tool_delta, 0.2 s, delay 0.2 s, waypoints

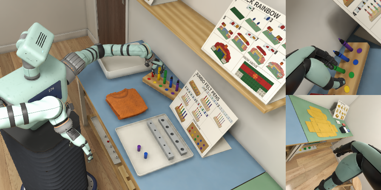R -189 877 640, 0 100 0, 81 0 -58, 81, tips 13 -10 103, 18 89 104, 3 90 105. L 146 1112 1434, 0 100 1, -96 1 -28, 32, tips 12 -17 104, 18 -62 105, 4 -62 105. Base. Camera 2064, 3 67 74, 100 -5 0

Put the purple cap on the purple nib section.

R500500500500500500500 L577543517499501516499t500499500i500500500m499500500
